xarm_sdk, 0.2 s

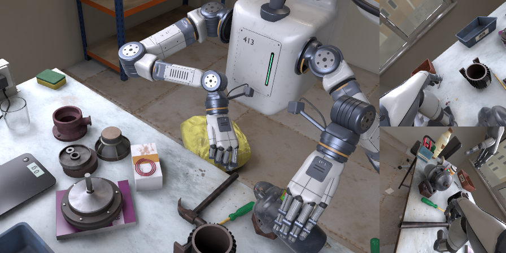R 319 66 108, 14 -2 -99, 49 87 5, 24, tips 16 20 106, 16 74 107, 6 44 75, -10 40 67, -21 39 60. L 446 327 246, 0 0 -100, -100 0 0, 96, tips 15 12 123, 21 -106 124, 4 -106 125, -13 -107 122, -28 -104 102. Camera 979 464 874, -60 -47 -64, -64 76 5
right.set_servo_cartesian([319.3, 66.5, 108.2, 176.9, 7.7, 150.3])
right.set_gripper_position(212)
right.move_thumb(16.1, 19.9, 106.1)
right.move_index(16.4, 73.8, 107.5)
right.move_middle(6.0, 43.8, 74.5)
right.move_ring(-10.0, 40.1, 66.7)
right.move_little(-21.5, 38.8, 60.0)
left.set_servo_cartesian([446.3, 327.1, 245.6, -180.0, 0.0, -90.0])
left.set_gripper_position(850)
left.move_thumb(15.0, 12.0, 123.1)
left.move_index(21.1, -105.7, 124.2)
left.move_middle(4.0, -106.2, 125.3)
left.move_ring(-12.6, -106.9, 121.5)
left.move_little(-28.2, -104.4, 102.2)

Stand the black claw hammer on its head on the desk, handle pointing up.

right.set_servo_cartesian([309.9, 73.7, 73.5, 177.0, 9.1, 159.3])
right.set_gripper_position(209)
right.move_thumb(16.2, 19.8, 106.1)
right.move_index(16.3, 73.9, 107.5)
right.move_middle(5.9, 43.5, 74.8)
right.move_ring(-10.0, 40.3, 66.8)
right.move_little(-21.3, 38.5, 59.7)
left.set_servo_cartesian([446.3, 327.2, 245.7, -180.0, 0.0, -90.0])
